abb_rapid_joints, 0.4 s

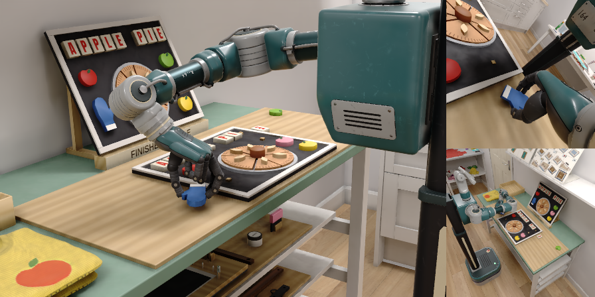R joints 82 -2 -97 79 -67 107 52, 377 104 41, -3 -1 -100, -85 -53 3, 42, tips 15 16 124, 24 72 125, 6 73 125, -10 41 57, -22 42 52. Torso joints 632. Base. Camera -315 965 480, 56 -77 -30, -81 -58 -2
MoveAbsJ [81.8,-1.6,-97.1,79.2,-66.6,106.7,52.1], vmax, fine, tool0;
g_MoveTo 41.6;
Set_thumb [14.9,16.2,124.0];
Set_index [23.6,72.3,125.1];
Set_middle [6.2,73.2,125.0];
Set_ring [-9.5,41.0,56.9];
Set_little [-21.7,41.6,51.7];
Set_torso [631.5];
Set_base [0.0,0.0,0.0];

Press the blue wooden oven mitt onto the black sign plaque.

MoveAbsJ [85.3,7.0,-97.4,85.0,-58.3,97.2,66.6], vmax, fine, tool0;
g_MoveTo 26.6;
Set_thumb [16.1,36.4,120.1];
Set_index [22.6,62.8,123.1];
Set_middle [5.9,62.5,122.0];
Set_ring [-10.1,43.6,55.3];
Set_little [-21.4,41.7,51.5];
Set_base [0.0,0.1,0.0];
